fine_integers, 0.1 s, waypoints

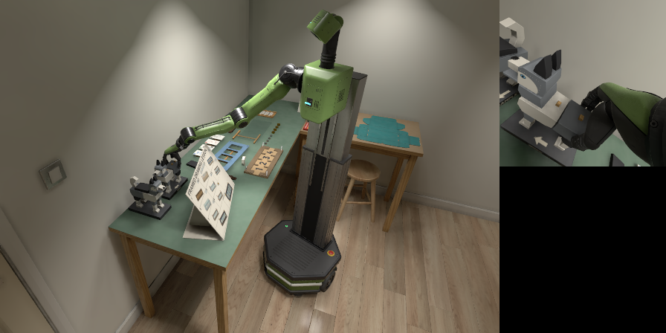R 556 -560 129, 2 1 -100, 39 -92 0, 51, tips 15 14 124, 24 79 125, 6 79 125, -10 43 55. Base. Camera 1303 658 1072, -62 -54 -57, -67 74 2
55612,-55965,12853,-30724,-6298,-393,5089,1482,1352,12424,2361,7949,12546,619,7932,12498,-992,4338,5522,0,0,0

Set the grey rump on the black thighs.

55616,-55990,12729,-30834,-6245,-335,3688,1615,3122,12130,2280,7019,12441,601,6979,12255,-989,4294,5561,-3,0,-1
